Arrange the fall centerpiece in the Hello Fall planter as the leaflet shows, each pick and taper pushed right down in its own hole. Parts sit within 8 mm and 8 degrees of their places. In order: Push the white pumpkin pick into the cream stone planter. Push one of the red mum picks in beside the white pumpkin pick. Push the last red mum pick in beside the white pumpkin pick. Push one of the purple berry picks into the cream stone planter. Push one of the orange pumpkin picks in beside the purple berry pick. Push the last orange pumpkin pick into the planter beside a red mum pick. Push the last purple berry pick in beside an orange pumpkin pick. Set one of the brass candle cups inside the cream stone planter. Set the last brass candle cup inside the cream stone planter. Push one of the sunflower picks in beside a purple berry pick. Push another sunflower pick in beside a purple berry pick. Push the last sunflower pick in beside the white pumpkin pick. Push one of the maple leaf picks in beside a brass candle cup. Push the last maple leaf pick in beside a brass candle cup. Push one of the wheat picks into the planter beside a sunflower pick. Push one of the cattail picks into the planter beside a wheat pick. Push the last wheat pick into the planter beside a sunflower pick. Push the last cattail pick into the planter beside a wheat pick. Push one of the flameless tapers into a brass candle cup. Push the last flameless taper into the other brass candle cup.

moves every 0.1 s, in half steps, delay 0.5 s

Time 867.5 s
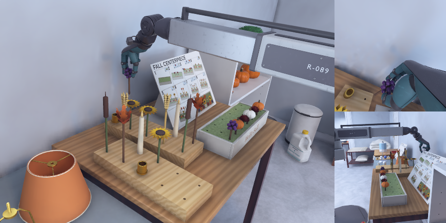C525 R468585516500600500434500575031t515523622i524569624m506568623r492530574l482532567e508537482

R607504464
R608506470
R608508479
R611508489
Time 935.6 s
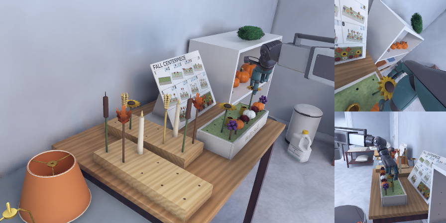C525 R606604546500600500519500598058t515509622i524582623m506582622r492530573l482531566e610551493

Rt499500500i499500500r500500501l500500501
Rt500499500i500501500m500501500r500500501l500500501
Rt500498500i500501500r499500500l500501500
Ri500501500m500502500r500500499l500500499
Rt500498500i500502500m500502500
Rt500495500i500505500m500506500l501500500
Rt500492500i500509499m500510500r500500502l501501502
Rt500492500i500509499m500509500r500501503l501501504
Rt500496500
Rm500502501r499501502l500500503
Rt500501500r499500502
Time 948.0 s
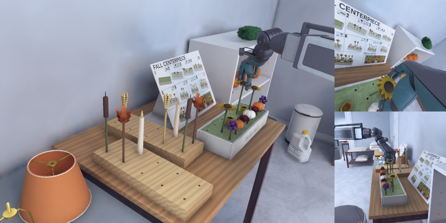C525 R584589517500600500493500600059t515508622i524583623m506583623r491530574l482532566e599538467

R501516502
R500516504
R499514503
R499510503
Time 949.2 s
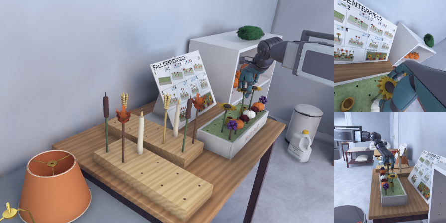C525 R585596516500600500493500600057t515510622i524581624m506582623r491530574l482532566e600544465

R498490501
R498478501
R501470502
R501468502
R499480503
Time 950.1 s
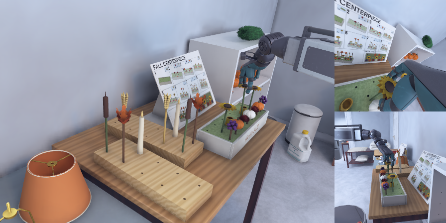C525 R586591516500600500493500600056t515511622i524582624m506582623r491530574l482532566e600540465

R490506503
R481514507
R479516511
R481516512
R488516508
R496518504
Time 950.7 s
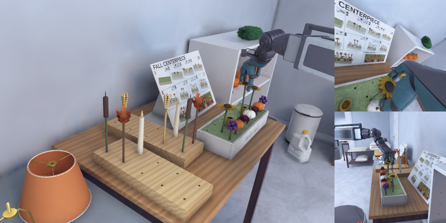C525 R586590517500600500493500600056t515511622i524582624m506582623r491530574l482532566e600539466

R502518504t499500500
R502516504
R499510503t499501500i500496500
hold
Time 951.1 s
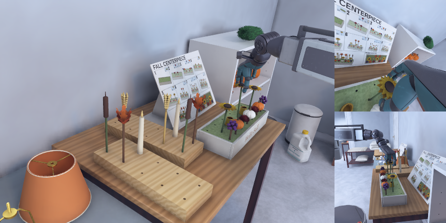C525 R582593519500600500493500600056t515511622i524582624m506582623r491530574l482532566e597542468

hold
R497500499
Rt501502500i499498500
hold
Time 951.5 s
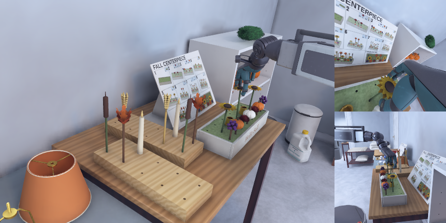C525 R583597520500600499493500600056t515511622i524581624m506582623r491530574l482532566e597545469

hold
R501508493
R504516487
R504522487
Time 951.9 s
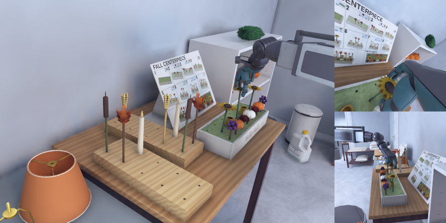C525 R582597520500600500493500600056t514510622i524580624m506582623r491530574l482532566e597545469

R502524490
R500524496
R499524498
R499514498
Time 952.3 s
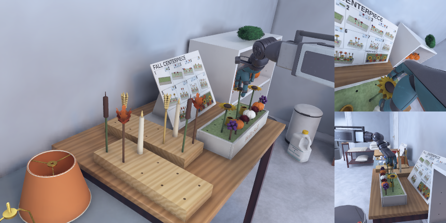C525 R583598519500600500493500600056t515511622i524581624m506582623r491530574l482532566e598546468

R497504499
hold
hold
Rt500501500i500498500
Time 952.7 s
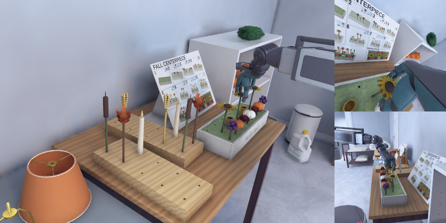C525 R584603517500600500493500600056t515510622i524581624m506582623r491530574l482532566e599550467

Rt500499500i500501500r500500499l499500500
Rm500501500r500500499l499500500
Rt500499500i500501500r500500501l501500500
Rt500499500i500501500m500502500r500500501l501500500
Rt500498500i500502500m500502500
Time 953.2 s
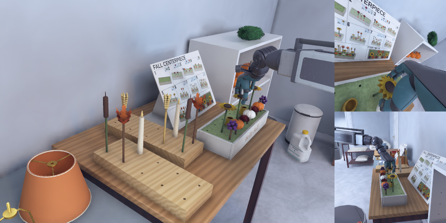C525 R584605517500600500493500600057t515510622i524582624m506582623r491530573l482531565e598551467

Rt500495500i500505500m500506500
Rt500492500i500510499m500510500r500501502l500501502
Rt500492500i500511498m500510500r500501503l500501504
Rt501495499
Rl500500503
Ri500501500r500500501
Ri500499500
Rt500501500
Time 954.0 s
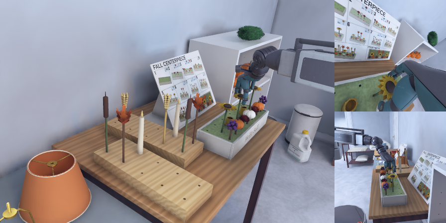C525 R584605517500600500493500600069t514504623i524588623m506589623r491530575l482532566e598551467

hold
hold
hold
R497474499
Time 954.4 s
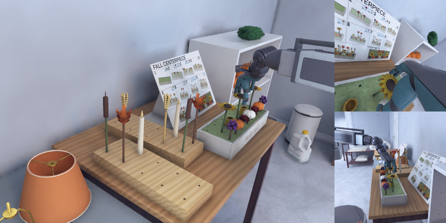C525 R584605517500600500493500600081t515499622i524596622m506595623r491531578l482532570e598551467

R496450497
R487438488
R471442474t500501500i500493501m500498500
R451450456500498496500t500505500m500495500
R433456440501494493500
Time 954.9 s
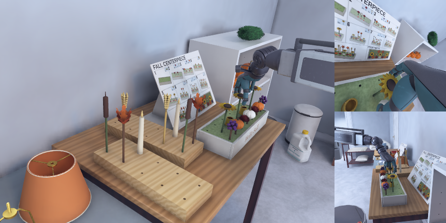C525 R584604517500600499493501600080t515500622i524594622m506595623r491531578l482532570e598551467

R423464432501492493500t500504500m500495500
R417468425499492494500t500503500
R416470426500494496500i500498501r500500499l501500500
R416470426500494496500r500500497l501500498
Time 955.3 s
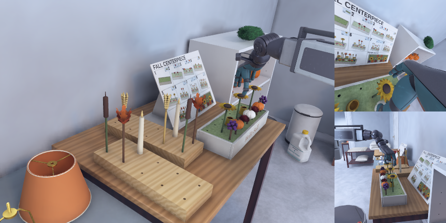C525 R578591512501600500493500600074t515502622i524589622m506593623r491531578l482532570e594540462

R417470425500494496500i500501500r500501500l500501501
R417472425499492494500t500502500i500499500m500498500r500500499l500500501
R416474426499492494500i500499500r500499498l501500499
R417480430501492493500m500499500r500499496
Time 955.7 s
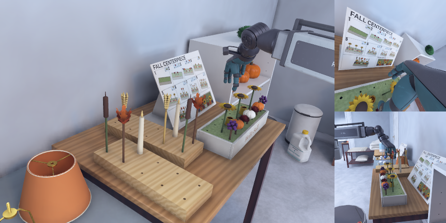C525 R562583497506600501488500599066t515507622i524587623m506588623r491531578l482532570e581534449

R433496442500494496500t499499500i500502500m500501500r500500501l500501501
R448512455
R469528475
R487536491
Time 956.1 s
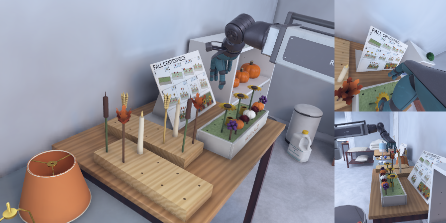C525 R545577481510599502483499599063t516509622i524586623m506587623r491531577l482532569e567529436

R497526499
hold
R498502501
hold
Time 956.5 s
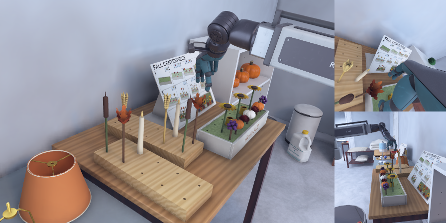C525 R534579471512599503480499598065t515508622i524588623m506588623r492531578l482533570e557530428

hold
hold
R495516507
R493532513
R494540510
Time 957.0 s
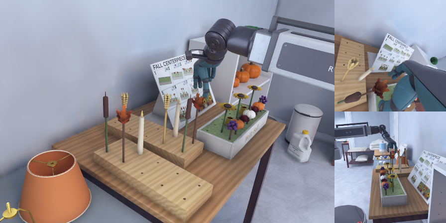C525 R534582471512599503480500598065t515508622i524588623m506588623r491531578l482533570e557533428

R496542504i500501500m500498500
R498536501t500503500i500498500m500497500
R500530500m500497500
R498516501i500496500
R498506501t500502500i499500500m500498500r500500498l501499500
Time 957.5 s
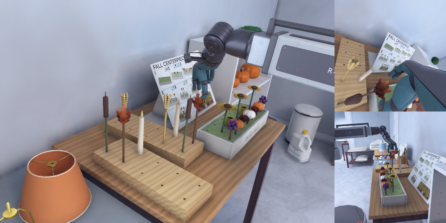C525 R533586472512599503480500598065t515508622i524588623m506588623r491531578l482533570e556537430

Rt500499500i500500499m500499500r500500499l500500501
Rt500502500i500497500m500496500
Rt500506500i500493500m500493500l500500501
Rt500509500i500490500m500491500
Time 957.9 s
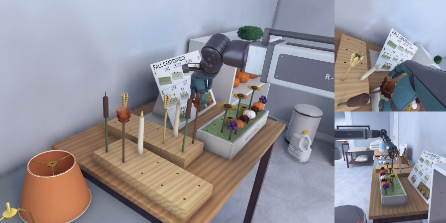C525 R533593473512599503480500598061t515510622i524586623m506585623r491531578l482533570e556542430

Rt500510500i500490500m500490500
Ri500489500m500489500
Rt500494500i500492500m500498500
Rt500497499i500501500m500500499r500500499l501500499
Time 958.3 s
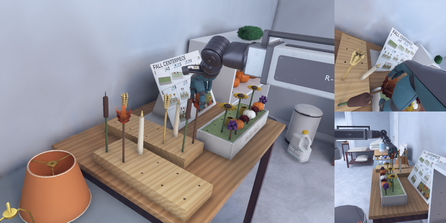C525 R533594473512599503480500598053t515513622i523582623m506580623r492531578l481532570e556542430

Rt501500499r500499497l501500498
Rt500505500i500500499m500497500r500499496l501500497
hold
Rm500497500r500499497l501500498
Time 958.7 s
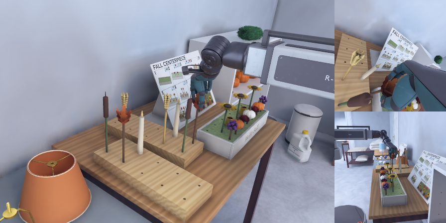C525 R533593473512599503480500598039t515517622i524572623m506571624r492531578l482532570e556542430

Ri500499500
Rt501503499
R498498501
R498492501
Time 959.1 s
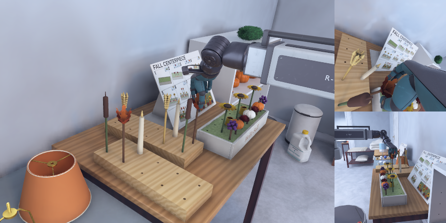C525 R533594473512599503480500598041t515516622i524572623m506571623r492531575l482532568e556542430

R498478501
R498460501
R499446503
R503438505
R509436518499502498500
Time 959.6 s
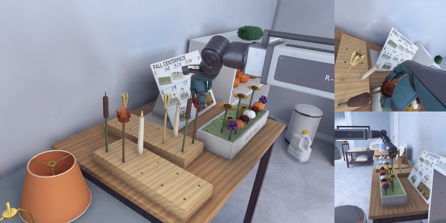C525 R533593473512599503480500598040t515516622i524572623m506570623r492530573l482532566e556542430

R519440533499504498500
R528452551500508500500
R537464569500512500500t499503500i500499500m500497499
R547474584500514500500
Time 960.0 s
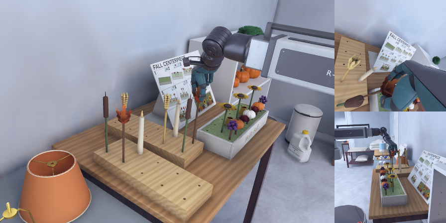C525 R533584473512599503480500598039t516517622i524572623m506570623r492530573l482532566e557533430

R554480594500516500500
R558484596502518499500
R558486596502518499500
R560486595502518499500
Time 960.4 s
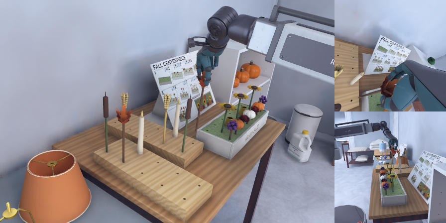C525 R538572481512599502484500599039t516517622i524571623m506570623r492530573l482532566e559524439

R564486595502518499500
R568488591502518499500
R572488585502516499500
R571492574502514499500
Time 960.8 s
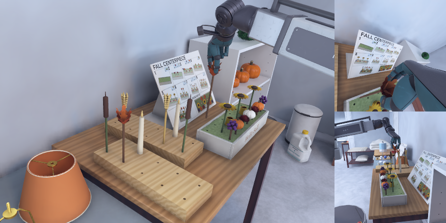C525 R548569498512599500495501600038t515517622i524571623m506570623r492530573l482532566e564522452

R567498562502512499500
R558508547501510497500
R544518534501508497500
R529528521502506499500
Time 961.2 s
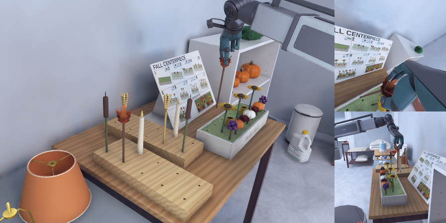C525 R562566518512599498507501600038t515517622i524571623m506570623r492530573l482532566e571519469

R514532511
R504528504
R501520502i500498500
R500510500
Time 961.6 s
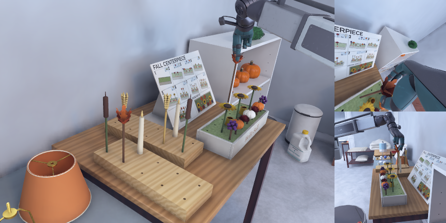C525 R578566532512599497517501599038t515517622i524571623m506570623r492530573l482532566e582519484

hold
R497500499
hold
Rt501503500
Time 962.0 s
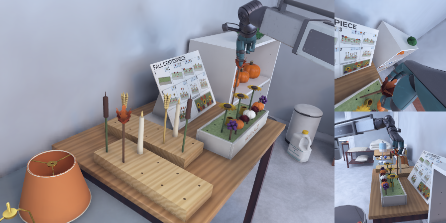C525 R581572535512599497519500598038t515517622i524571623m506569623r492530573l482532566e584524485

hold
hold
R493508495
R489518492
R489522492
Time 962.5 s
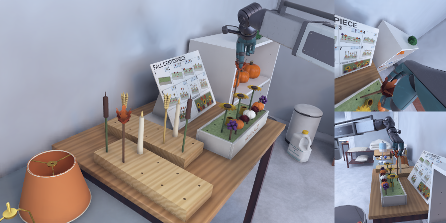C525 R581573535512599498519500598037t515517622i524570623m506569623r492530573l482532566e584525485

R492522493
R496520497
R498516501
R501516502
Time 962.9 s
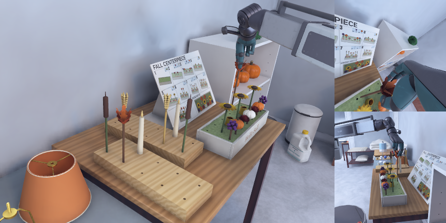C525 R580575534512599498519500598037t516518622i524570623m506569623r492530573l482532566e583526484

R501516502t500504499m500498500
R500510500
hold
R497500499
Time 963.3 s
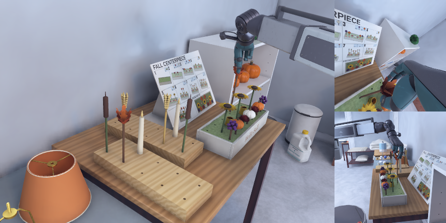C525 R580578533512599498519500598037t516518622i524570623m506569623r492530573l482532566e583529483

hold
hold
R496514500
R493528499
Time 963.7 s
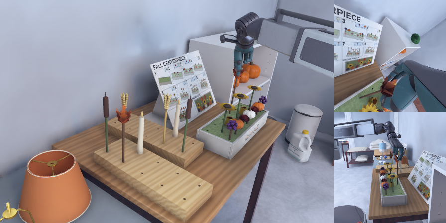C525 R580581533512599498519500598036t516518622i524570623m506569623r492530573l482532566e583532484

R492536497
R492532497
R495520498
hold
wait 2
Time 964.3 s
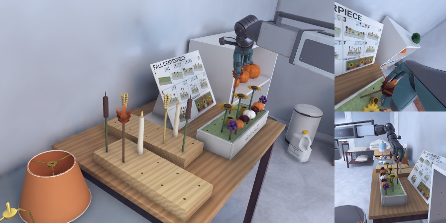C525 R580584533512599498519500598036t516519622i524570623m506569623r492530573l482532566e583534484

Rt499501500
Rt499500500i500501500m500499500
Rt500499500m500501500
hold
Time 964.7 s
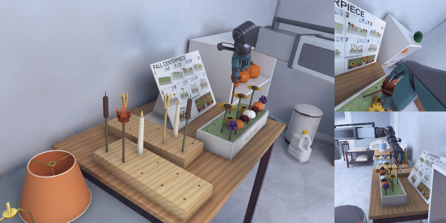C525 R579588533512599498519500598035t516519621i524570623m506569623r492530573l482532566e582538484

Rt501499500i500501500m500502500
Rt500498500i500502500m500502500
Rt500495500i500506500m500505500r500500501
Rt500492500i500510500m500511500r500501502l500500502
Rt500490500i500512500m500514499r500501503l500501502
Rt500494500i500509500l500501502
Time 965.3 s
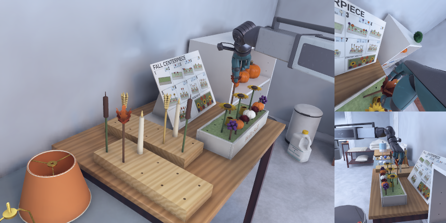C525 R579588533512599498519500598039t516517622i524571623m506570623r492530573l482532566e582538483

Rm500506500r499501502l500501502
Rt500501500i500502500l500500503
Rl500500501
Rl500500501
hold
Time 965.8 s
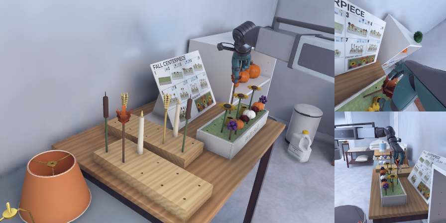C525 R579588533512599498519500598060t515508622i524583623m506583623r492531576l482532568e582538483

hold
R497476499l501500501
R497450499
R496438496
R489440492t500499500i500501500
R472452476
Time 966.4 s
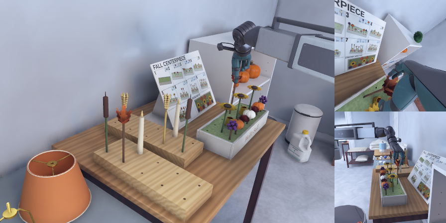C525 R579588533512599498519500598064t515508622i524586623m506587623r491532578l481532570e582538483

R451466457500498500500
R435482439499492503500
R424490429499490503500
R419498424499490503500
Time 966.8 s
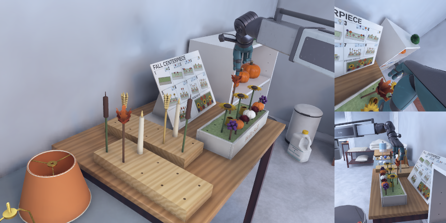C525 R578577532512599498519500598064t515508622i524587623m506587623r491532578l482532570e582528483

R417500425499490503500
R416502424499490503500
R416502424499492503500
R419502424499492503500
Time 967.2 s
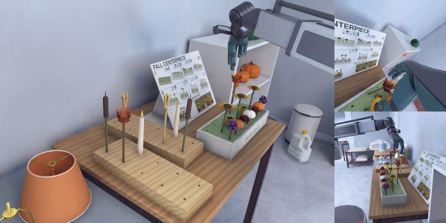C525 R568572523511599498515500599065t515508622i524587623m506587623r491532578l482532570e576524476

R420500426498490505500
R416502424498490505500
R417502425499492503500
R416502424499492503500
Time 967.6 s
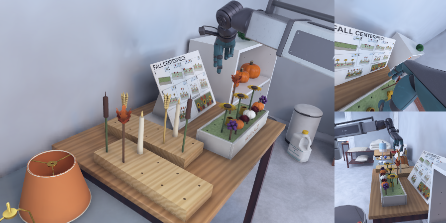C525 R551572507510600499509500600065t515507622i524587623m506587623r491532578l482532570e565524461

R416500424497490504500
R417502425497490504500
R417502425499492503500
R419502424499492503500
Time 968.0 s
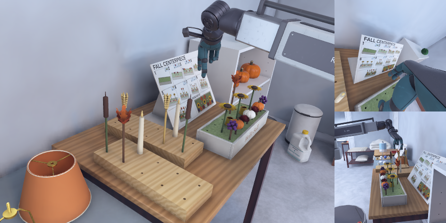C525 R532572489507600500502500600065t515507622i524587623m506587623r491532578l482532570e551525444

R417500425500490504500
R418500427498490505500
R419500424497490504500
R419502424499492503500
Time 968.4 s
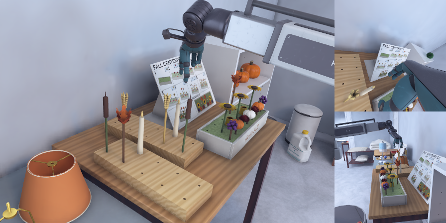C525 R515572473506600500496500600065t515507622i524587623m506587623r491532578l482532570e539525432

R420502426499492503500
R422504430498488505500
R425508432498488505500
R437520442499492503500
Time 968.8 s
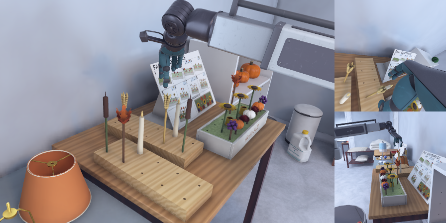C525 R498572456503600500489500599065t515507622i524587623m506587623r491532578l482532570e526524419

R451530456
R471540474
R488540490
R498526501
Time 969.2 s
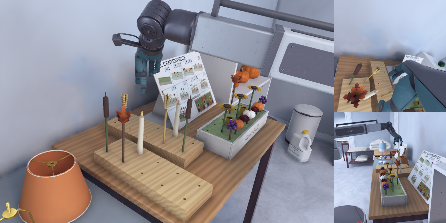C525 R482573441501600500482500598065t515507622i524587623m506587623r491532578l482532570e514525407

hold
hold
hold
hold
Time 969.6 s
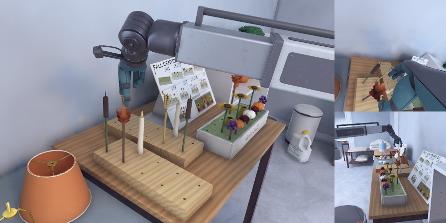C525 R475581434501600500480500598065t515507622i524587623m506587623r491532578l482532570e508532402

hold
hold
R499500503
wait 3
R497516504
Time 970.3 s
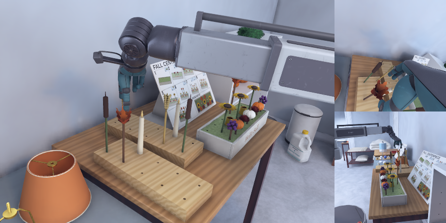C525 R475582435500600500480500598065t515507622i524587623m506587623r491532578l482532570e508532402

R494534505
R494542505
R497542504i500497500m500498500
R499536503t500504500m500497500
R500530500t500502500m500498499r500499498l501500499
R498516501t500499500i500499500m500499500r500499500l500500501
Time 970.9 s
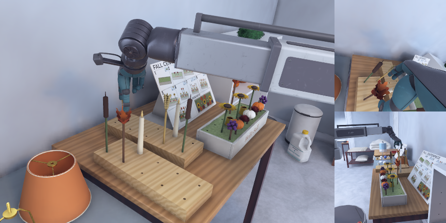C525 R475584435500600500480500598065t515507622i524587623m506587623r491532578l482532570e508533402

Rt500501500
Rt500502500i500498500m500498500r500500499l501500500
Rt499500500i500497500m500499500r500500499l501501500
Rt499502500i500494500m500496500
